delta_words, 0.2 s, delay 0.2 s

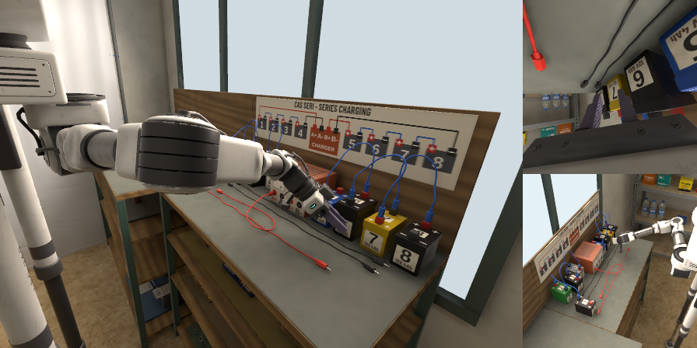R 226 335 566, 74 66 -16, 21 0 98, 28. Base. Camera 410, 1 33 94, 100 -4 0

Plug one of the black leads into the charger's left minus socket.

R right 47 down 19 near 23 cw 9 tipright 1 B500500500
